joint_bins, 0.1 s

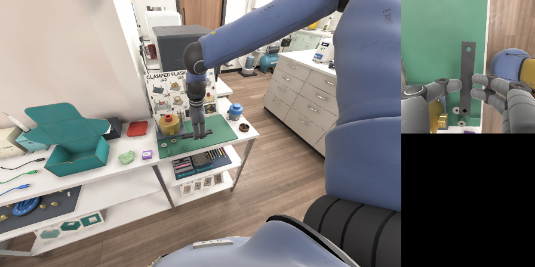R joints 124 34 -122 127 -64 14 0, 607 -145 73, 1 0 -100, -100 2 -1, 18, tips 0 -24 160, 15 16 160, -15 16 161. Torso joints 600. Camera 134 -28 559, 68 -19 -71, -28 -96 0

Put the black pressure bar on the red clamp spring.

131 123 132 124 127 135 128 5 128 128 128 128 128 128 128 128 128 128
